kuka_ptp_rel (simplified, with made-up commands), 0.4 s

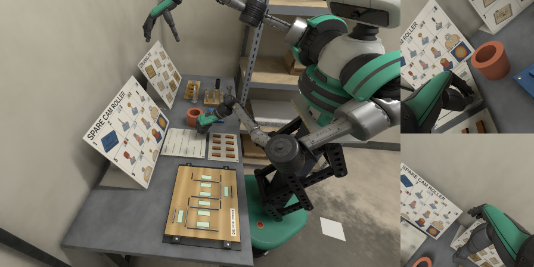R joints 106 24 -77 55 -107 82 -150, 655 -159 432, -3 1 -100, 100 0 -3, 96, tips 15 -12 123, 21 106 124, 4 106 125, -13 107 122, -28 104 102. L joints 52 13 -81 89 11 -76 75, 482 -66 33, 10 2 -100, -99 7 -9, 0, tips 15 -40 124, 24 -52 126, 7 -52 125, -10 -40 60, -21 -41 55. Torso joints 363. Base. Camera 506 624 657, -1 -73 -68, -100 -1 3

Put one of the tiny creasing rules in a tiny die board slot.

L: PTP_REL {A1 0.52, A2 0.37, A3 0.66, A4 1.34, A5 0.69, A6 -1.18, A7 -0.58}
L: GRIP(0.4)
L: SET_ring({ring_x 0.1, ring_y -1.0, ring_z -1.8})
L: SET_little({little_x -1.1, little_y -1.0, little_z -3.0})
